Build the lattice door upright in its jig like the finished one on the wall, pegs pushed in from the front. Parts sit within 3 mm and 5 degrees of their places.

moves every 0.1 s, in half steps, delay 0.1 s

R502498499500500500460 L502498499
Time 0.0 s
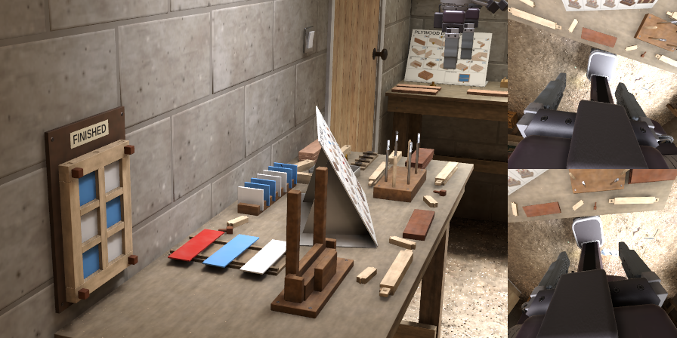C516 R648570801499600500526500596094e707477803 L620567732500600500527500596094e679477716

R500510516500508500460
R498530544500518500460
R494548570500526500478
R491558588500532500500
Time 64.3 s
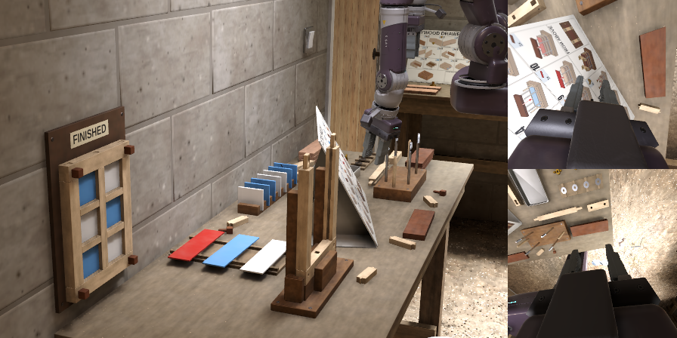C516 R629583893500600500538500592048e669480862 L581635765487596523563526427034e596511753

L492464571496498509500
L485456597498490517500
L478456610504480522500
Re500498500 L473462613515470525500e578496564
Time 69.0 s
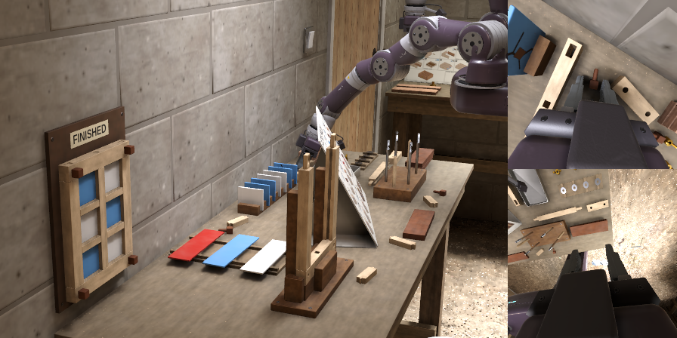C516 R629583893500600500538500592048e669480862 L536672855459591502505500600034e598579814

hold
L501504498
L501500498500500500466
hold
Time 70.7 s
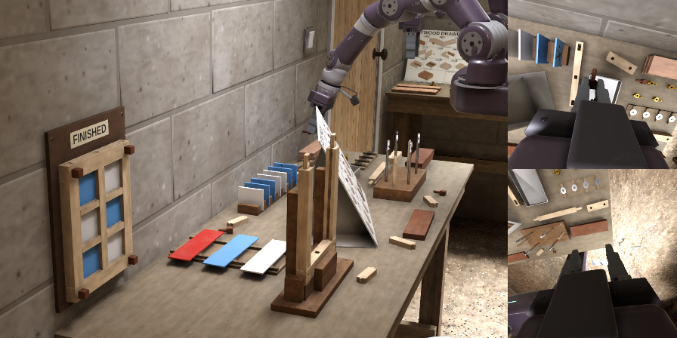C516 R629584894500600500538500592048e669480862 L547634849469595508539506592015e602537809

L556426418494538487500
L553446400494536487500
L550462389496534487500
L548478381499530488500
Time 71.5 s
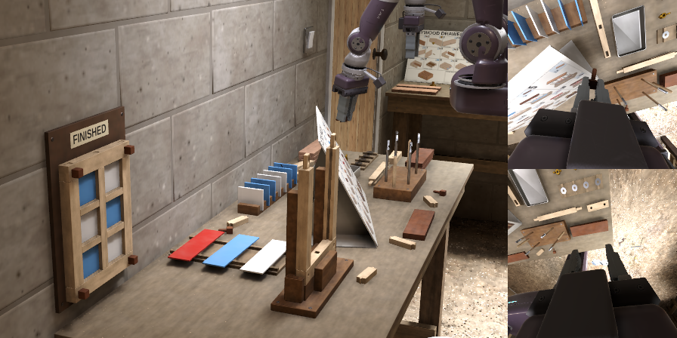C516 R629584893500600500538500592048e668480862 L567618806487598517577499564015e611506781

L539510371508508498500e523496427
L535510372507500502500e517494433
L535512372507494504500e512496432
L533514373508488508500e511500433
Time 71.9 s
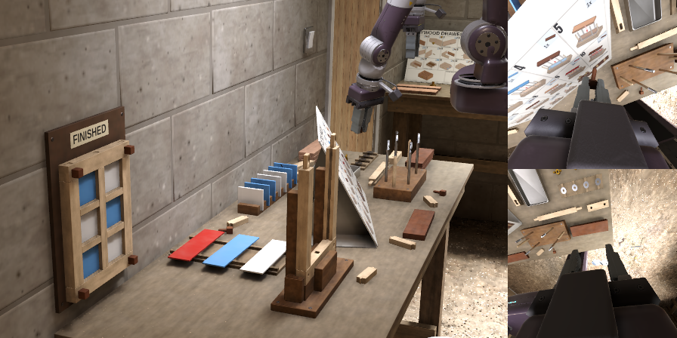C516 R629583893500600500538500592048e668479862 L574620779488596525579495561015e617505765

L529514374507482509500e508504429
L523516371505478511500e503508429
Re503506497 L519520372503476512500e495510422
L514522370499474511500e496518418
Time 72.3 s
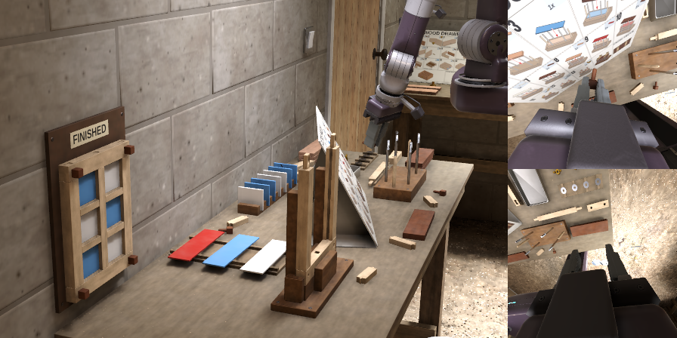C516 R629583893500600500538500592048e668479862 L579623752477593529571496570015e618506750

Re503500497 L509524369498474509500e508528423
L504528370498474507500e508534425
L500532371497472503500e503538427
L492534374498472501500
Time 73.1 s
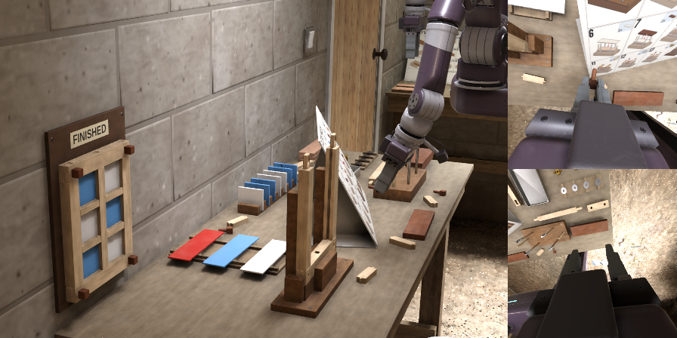C516 R629583893500600500538500592048e669480861 L576637698464591519543498590015e616523716

L465548379496488501500
L460550385496492501500
L457550389496494501500
L454548409
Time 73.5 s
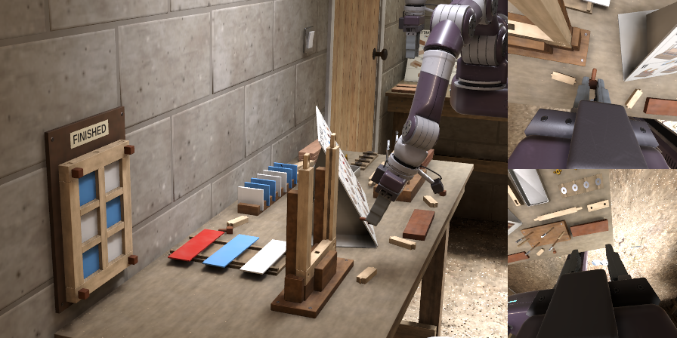C516 R629583893500600500538500592048e669480861 L568648672463591516537499593015e612540703

L453544436498500501500
L454534469
L459524495
L474510505
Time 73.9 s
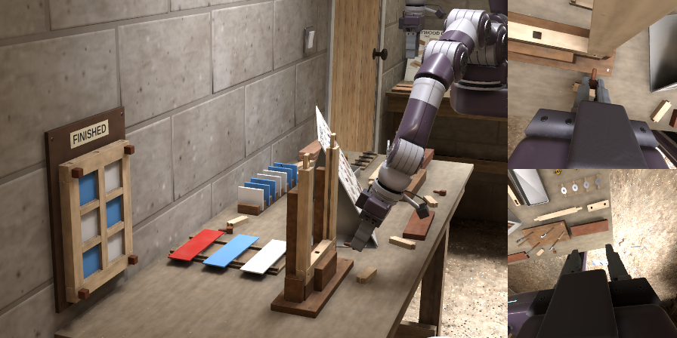C516 R629583893500600500538500592048e669480862 L558657661463592516537499593015e608559697

hold
hold
hold
hold
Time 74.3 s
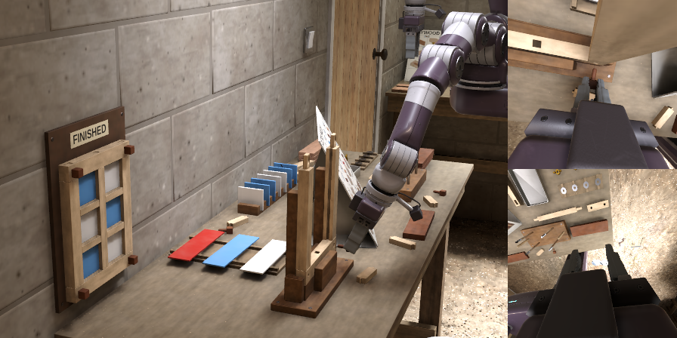C516 R629583893500600500538500592048e669480862 L556658662463591515537500593015e606562698

hold
L501498504
hold
L501496504
hold
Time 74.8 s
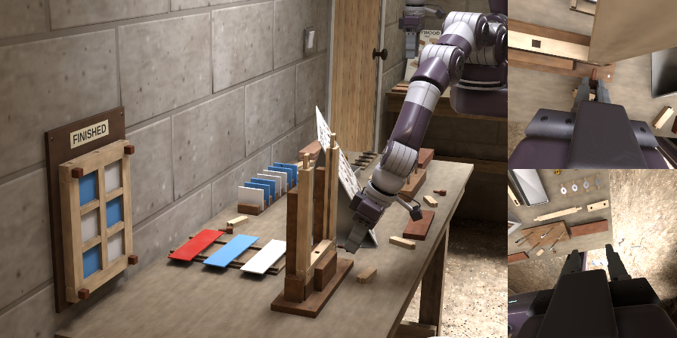C516 R629583893500600500538500592048e669480861 L556658662463591515537500593015e606562698

hold
hold
L497498503499502502500
L491498505
L485498506499500502500
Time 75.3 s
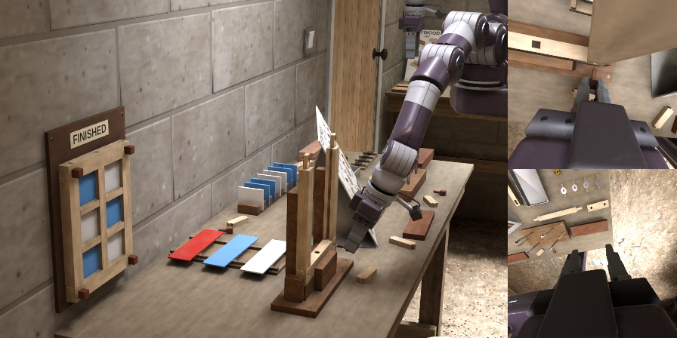C516 R629583893500600500538500592048e669480861 L555658662462591515537500593015e606562698

L485498506
L486498508
L484498509
hold
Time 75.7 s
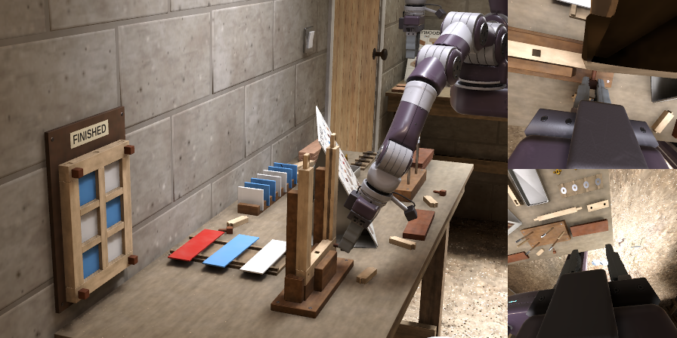C516 R629583893500600500538500592048e669480861 L552658663461591515537501593015e605562699

L493498504
hold
hold
L497498503500500500513
hold
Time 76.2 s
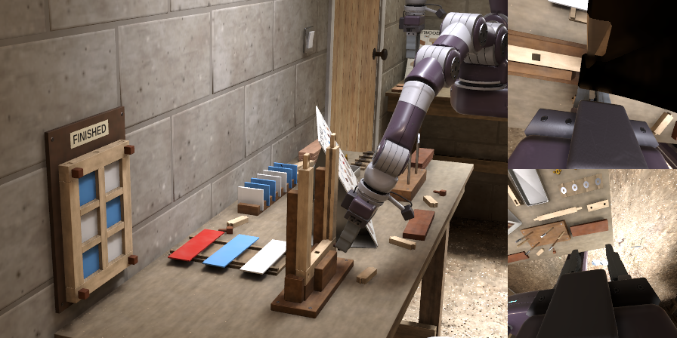C516 R629583893500600500538500592048e669480861 L551658663462591515537501593015e604562699

hold
hold
L517500495
L544504486
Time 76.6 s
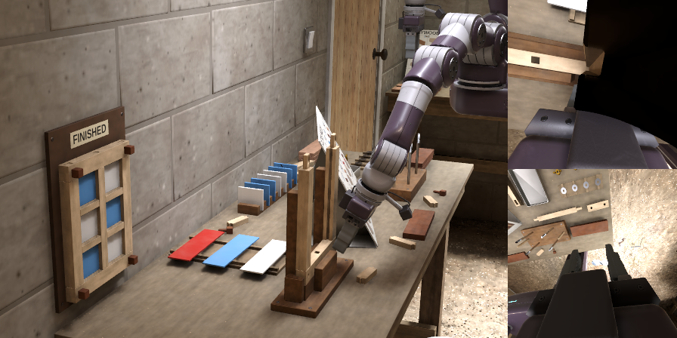C516 R629583893500600500538500592048e669480861 L550658664462591515538501593028e604563700

L548504485
L528502490
L508500500
hold
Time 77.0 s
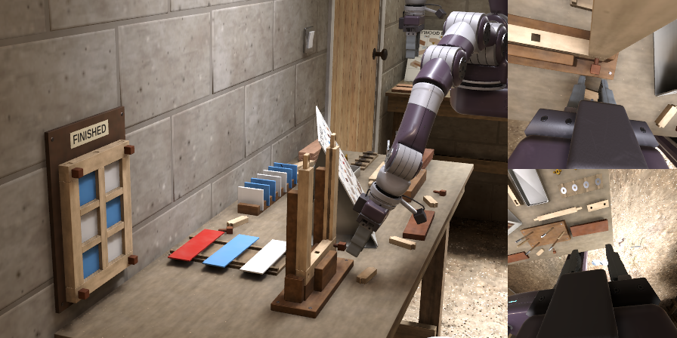C516 R629583893500600500538500592048e669480861 L558659661461591515537501593028e608562698

L501498502500498500472
hold
hold
hold
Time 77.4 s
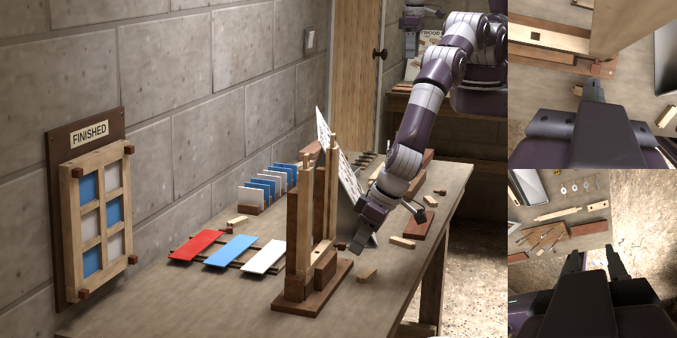C516 R629583893500600500538500592048e669480861 L558660661461591515537501593000e608562698

L501498502
L493498506
L486496508
L484496509
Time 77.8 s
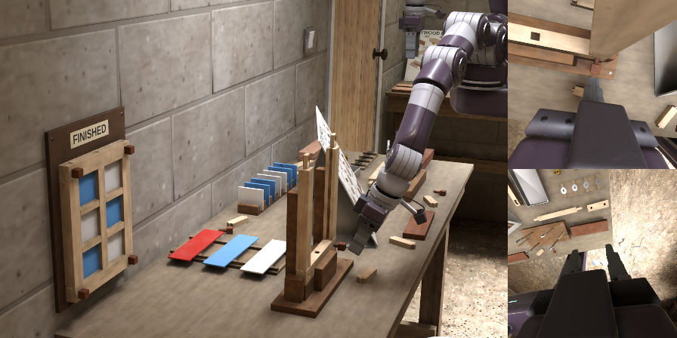C516 R629583893500600500538500592048e669480861 L557660661461591515537501593000e607562698

L484498509
L481496507
L479496508
L478496510
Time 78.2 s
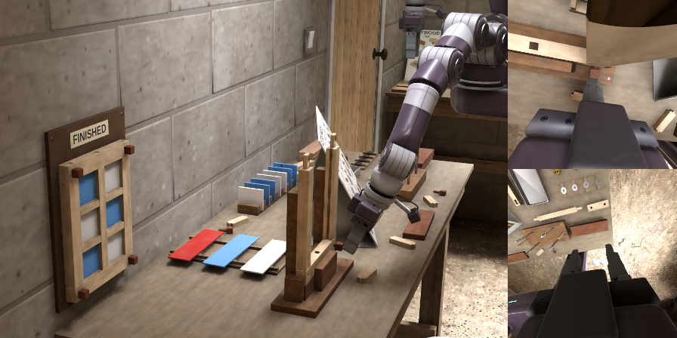C516 R629583893500600500538500592048e669480861 L554660662462591515537500593000e606563699

L478498510
L478496510
hold
hold
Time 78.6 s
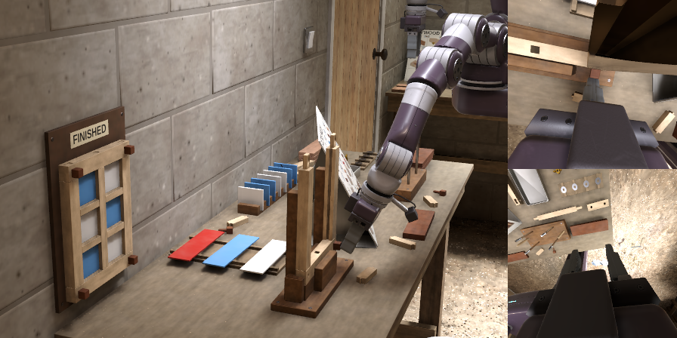C516 R630583892500600500538500592048e669480861 L553659663463592514536500593000e605563699

hold
L476500511
L472500512
hold
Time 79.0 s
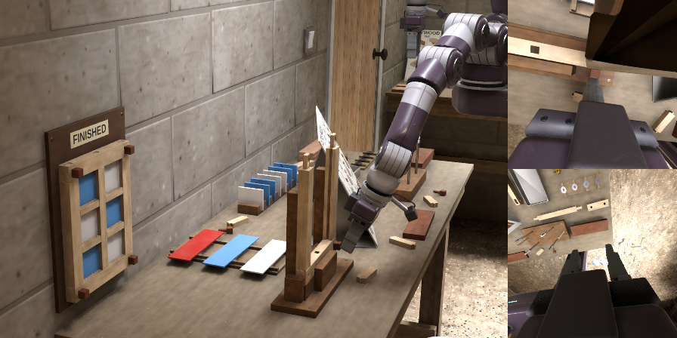C516 R630583893500600500538500592048e669480862 L553659663463592514536501593000e604563699

hold
hold
R469526492494506502488 L486498508
R444550476491514505500 L501494502
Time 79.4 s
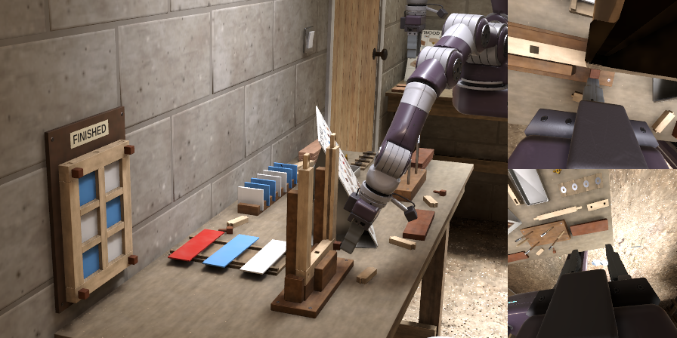C516 R630583893500600500538500592048e668480862 L553659663464592514536500593000e604563700

R428566466485524506500 L514482498
R427570460481534505500 L523464492
R432570457477542506500 L523446487
R438566457474548505500 L516442489
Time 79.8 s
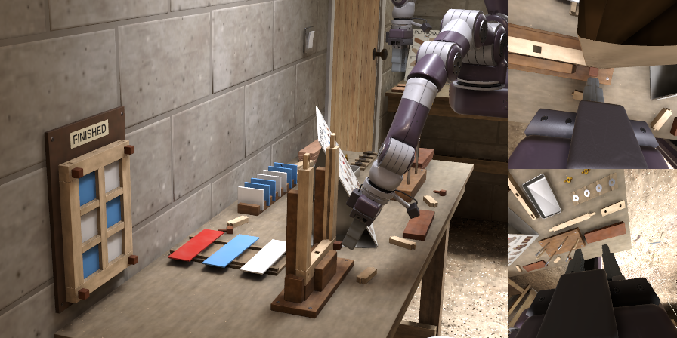C516 R616596886496599490553510584036e655486868 L555656662462591514537501593000e606559699

R445564457473552501500 L508480498
R445564457471554500500 L504524507
R447564457470552498500 L500528508
R450564456469552494500 L501510504
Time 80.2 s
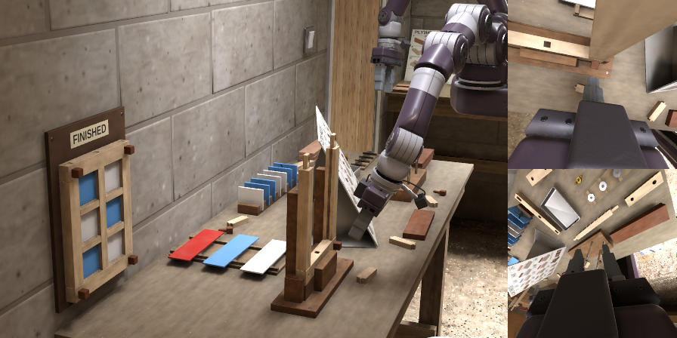C516 R603610877489596474579524556036e641497874 L557652661461591515537501593000e608556698

R458564453468552490500
R468566451468550488500
R479568448469548486500
R490572442469548484500
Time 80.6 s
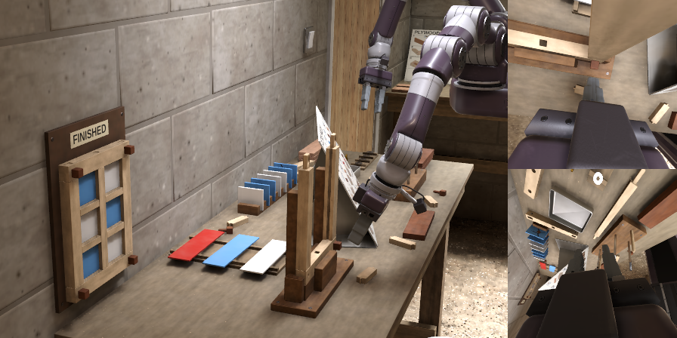C516 R593625866484589458595525518036e629511878 L557654661462591514537501593000e608556698

R508574440468546482500
R521576440468542482500
R526580445472538483500 L502498501
R525580454477530484500
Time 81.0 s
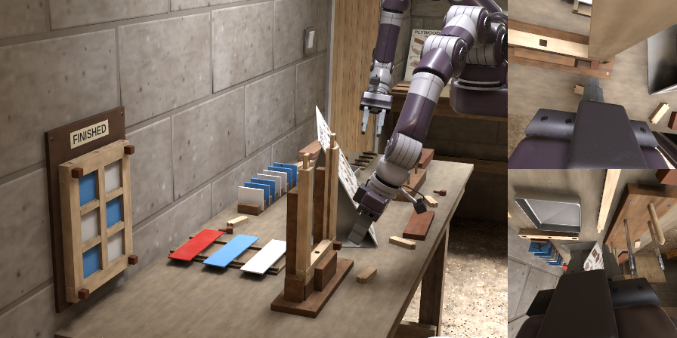C516 R593641854480580444598512482036e621528880 L557654661462591515537501593000e608557698

R517570472485520490500
R509556489493512496500
R506532498
R502510501
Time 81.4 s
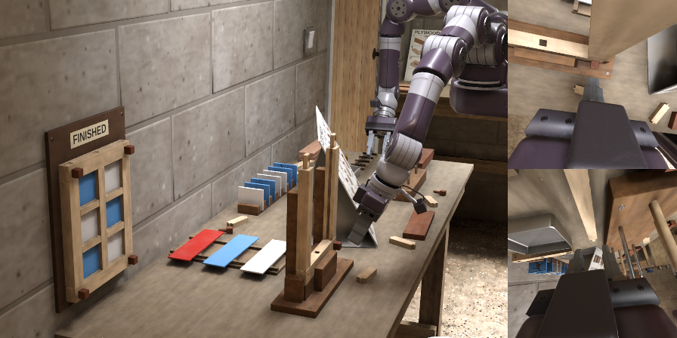C516 R596656847477575437594500466036e617545881 L557654661462591515537501593000e608557698

R502500501
hold
R502500501
R502512499
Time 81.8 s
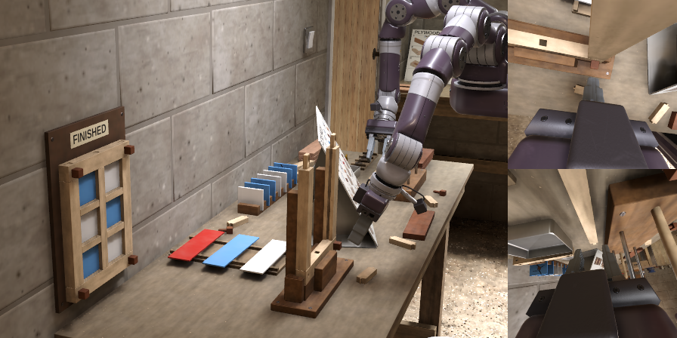C516 R596657847476575438594500465036e617546881 L557654661461591515537501593000e608557698

R499524498
R499530498
R501528498
R501516498
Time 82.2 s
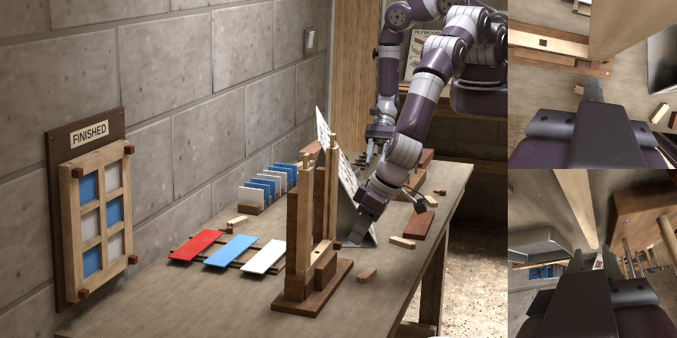C516 R596662846477574437594500465036e617551881 L557654661462591515537501593000e608557698

R502504499
hold
hold
R502502501
R502508501
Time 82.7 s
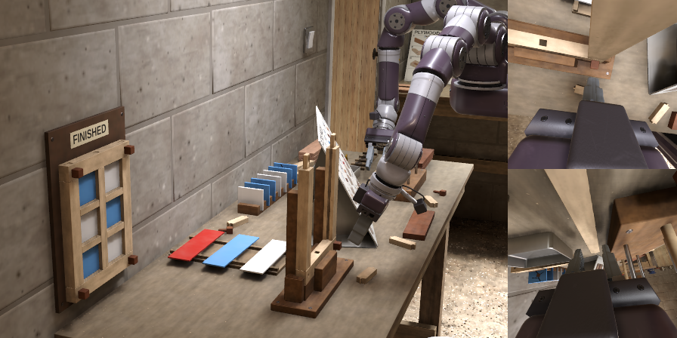C516 R596664846476575438594500465036e616553880 L557654661462591515537501593000e608557698

R502514501
R502516501
R502518501
R502520501
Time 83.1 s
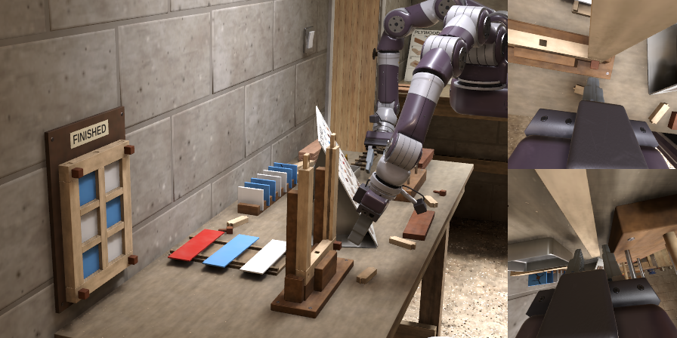C516 R596667846477574438594500465036e616556880 L557654661462591515537501593000e608557698

R502518501
R502514501
R501508502
hold
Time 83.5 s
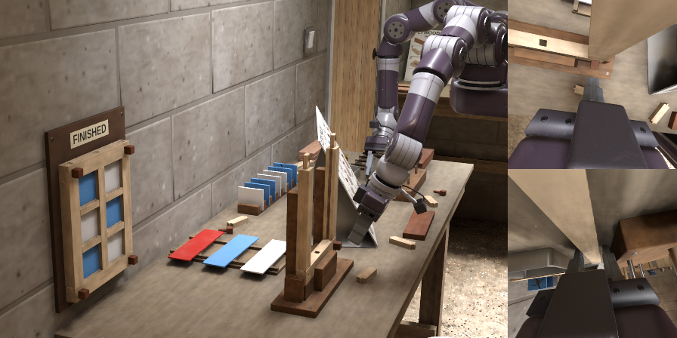C516 R596671846476574437594500465036e616560881 L557654661462591515537501593000e608557698

R502506501
hold
hold
R501506502499500498464
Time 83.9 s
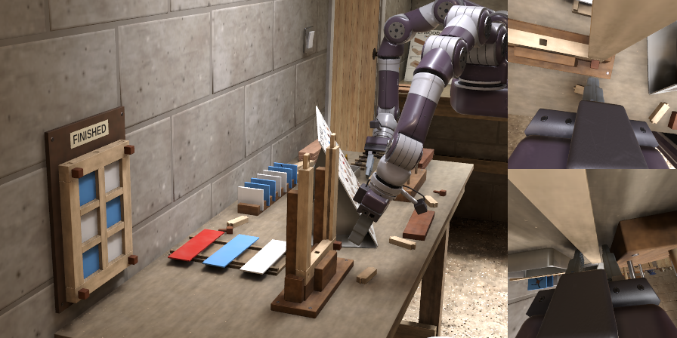C516 R596671846476574437594501465036e617560881 L557654661461591515537501593000e608557698

hold
R504506499
hold
hold
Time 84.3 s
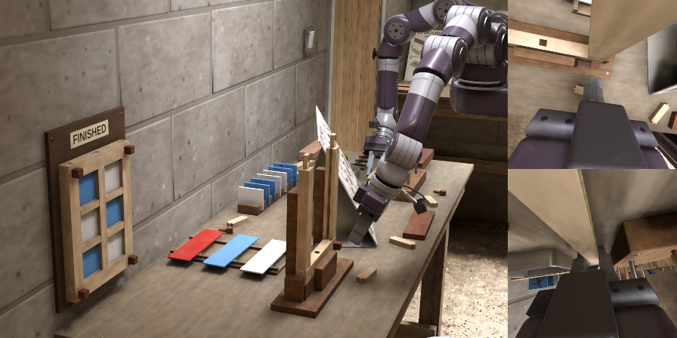C516 R595671846476574437594501465025e617560881 L557654661462591515537501593000e608557698

hold
R506506498501500498511
hold
R506506498
hold
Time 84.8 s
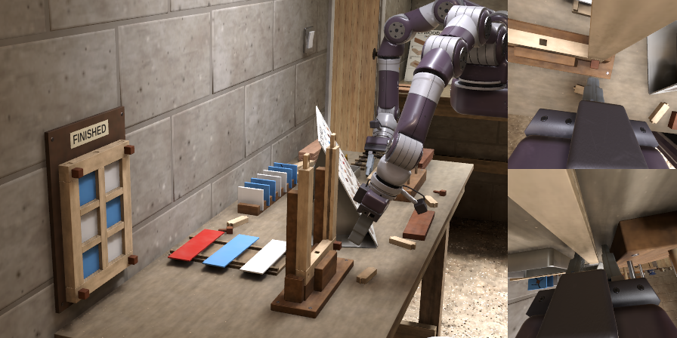C516 R596671846476574437594501465035e617560881 L558654661461591515537501593000e608557698

R500490500
R500464500
R502440501
R504432501
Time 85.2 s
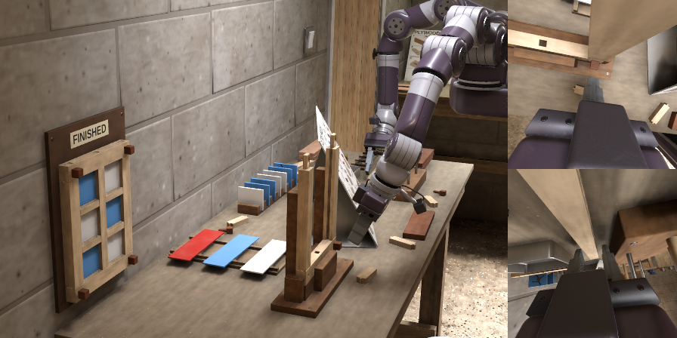C516 R595666846476575438594501465036e616557880 L557654661462591515537501593000e608557698

R504448499
R502474499
hold
R501498502498500501500
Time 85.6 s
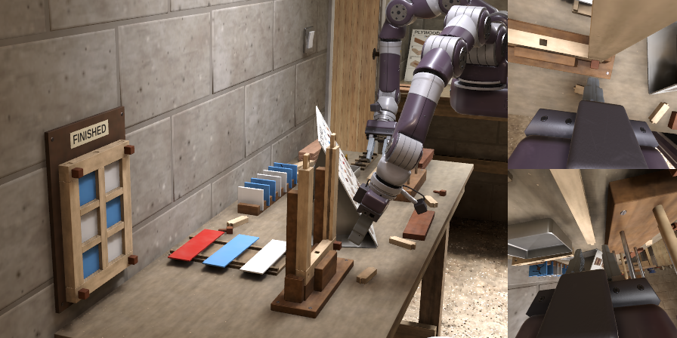C516 R596658846476575438594500465036e617547880 L557654661461591515537501593000e608557698

hold
hold
R501512502
R497526503500502500500
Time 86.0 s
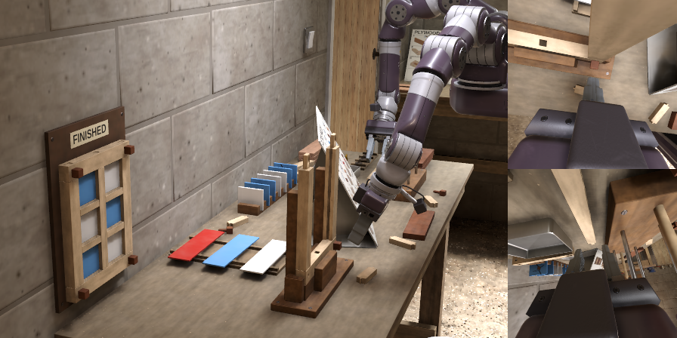C516 R596658846476574437594500465036e617547880 L557654661462591515537501593000e608557698

R495530504
R497528503
R501516502
hold
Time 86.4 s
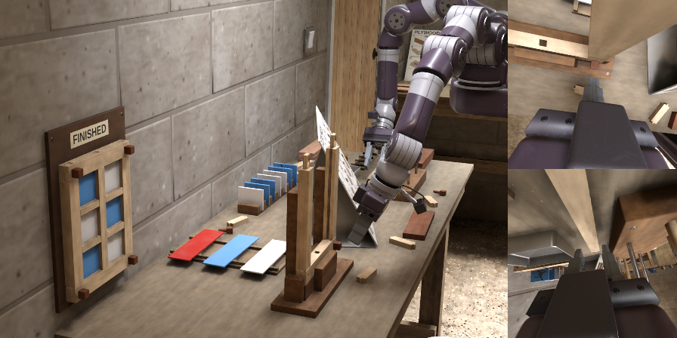C516 R594664846476574437593500464036e617553880 L557654661462591515537501593000e608557698

hold
hold
hold
R502504499
R502508499
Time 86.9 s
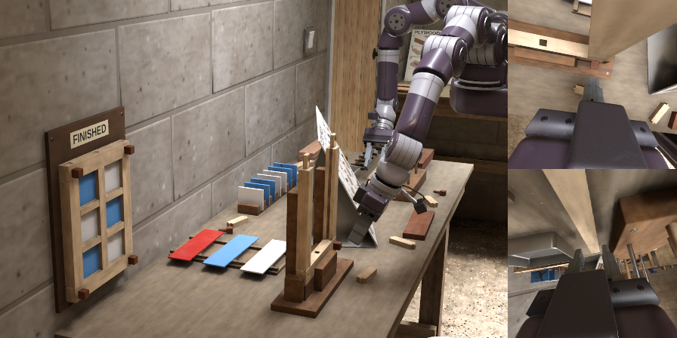C516 R594664846476574438593500464036e617553880 L557654661462591515537501593000e608557698

R502514501
R502518501
R502520501
R502518501
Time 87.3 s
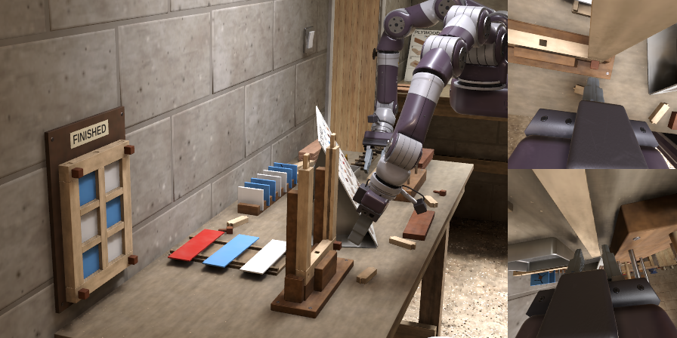C516 R594667846476574437593500464036e616557880 L557654661462591515537501593000e608557698

R502516501
R502516501
R501510502
hold
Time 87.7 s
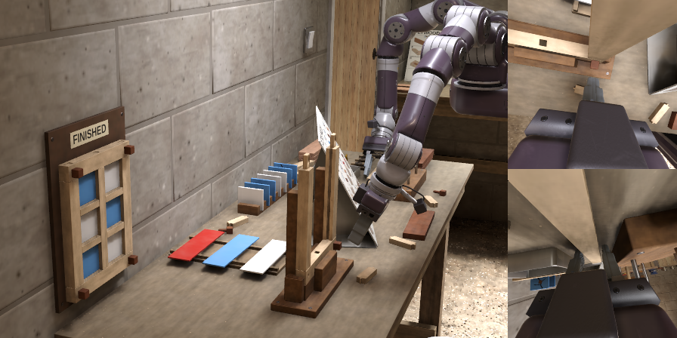C516 R594671846476574437593500464035e616560880 L557654661462591515537501593000e608557698

hold
hold
hold
R502502501501500498465
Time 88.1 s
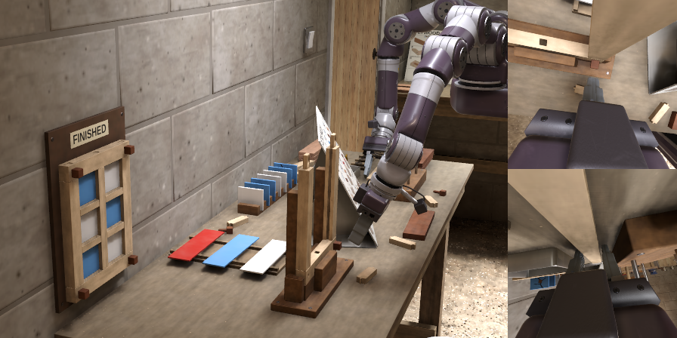C516 R594671846475574437593501464035e617561881 L557654661461591515537501593000e608557698

hold
hold
hold
hold
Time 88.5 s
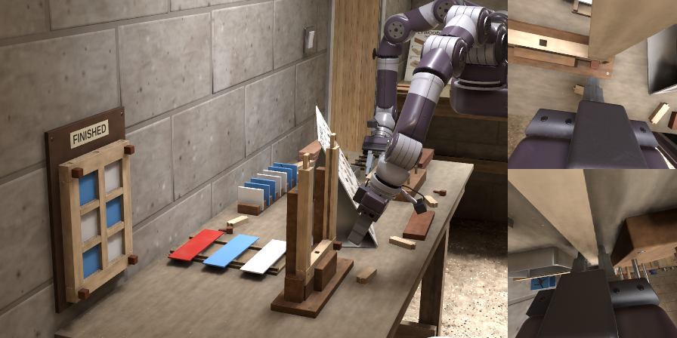C516 R594671847476575438593500464023e616560880 L557654661462591515537501593000e608557698

hold
R502474499 L509482531503492497500
R498442501 L519466563509482493500
R476408511498498501500 L526452586512470490500
R459390516 L531450597517464487500
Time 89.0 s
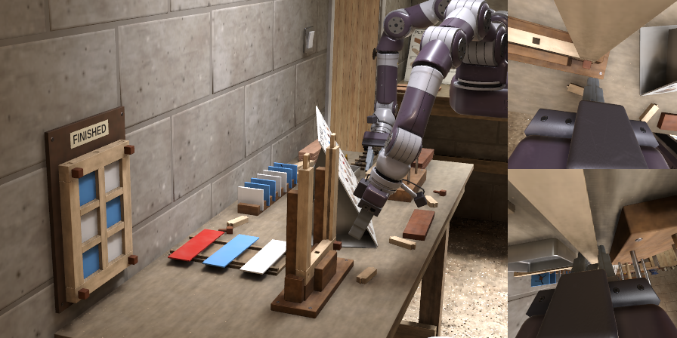C516 R594665847476575438593500464023e616554880 L559651667463592515531497595000e608549700

R459378516 L530450602519458485500
R472374510500498500500 L526454601520456482500
R502372499 L524456601520454482500
R530376490 L524458601520452482500
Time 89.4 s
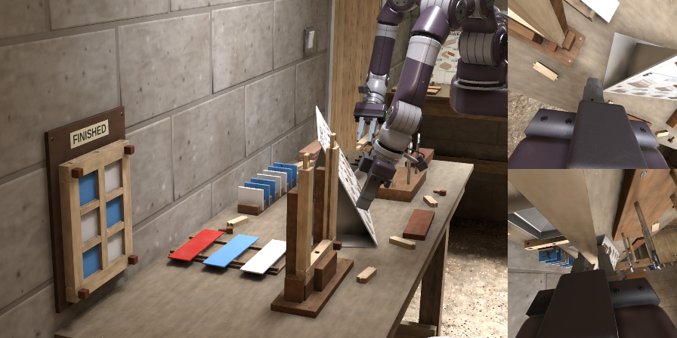C516 R586641850476575438594500465023e619532879 L565641688468594515500484599000e608530710

R543394484498500501500 L524462603519450480500
R542414486 L520464604517448479500
R526452491498500499500e526464491 L517466605515450479500e479444551
R510482497 L515468606514450477500
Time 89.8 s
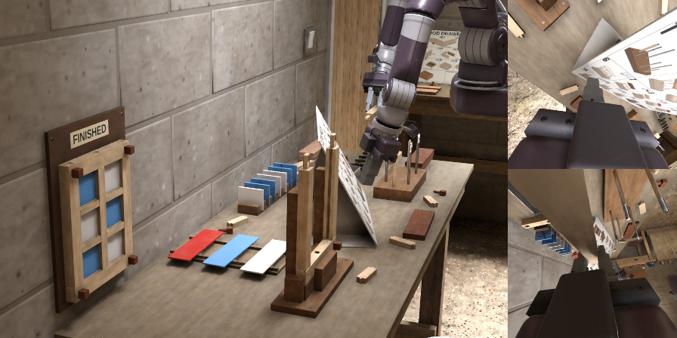C516 R593618847476575438593501464023e629511874 L569633709475596516462475589000e606517722

L513472606513452478500
L511472609511452478500
L512472611507456479500
L512470613505456480500
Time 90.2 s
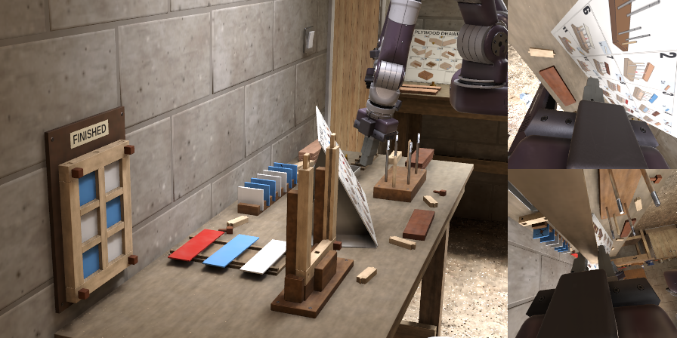C516 R594617846476574438593500464023e630509874 L572627732484597516430477567000e602506735

L512470613503460481500
L511472615501462481500
L512472617498466484500
L510470620496470487500
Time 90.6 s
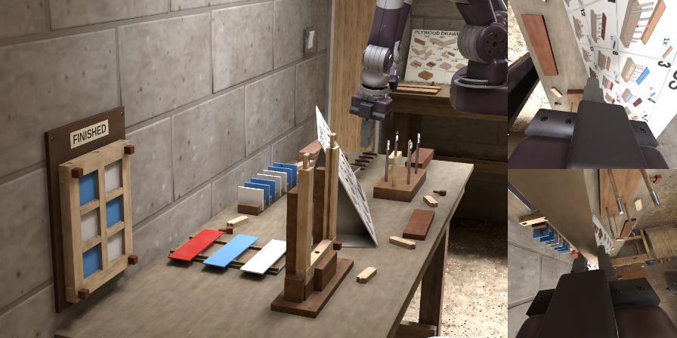C516 R594616846476574438593500464023e630509874 L574622755494599514410488543000e597499751

Re491498505 L510470620495474489500e502484551
L511470622493478489500e521482592
L508468620492484494500
L508468618493488496500
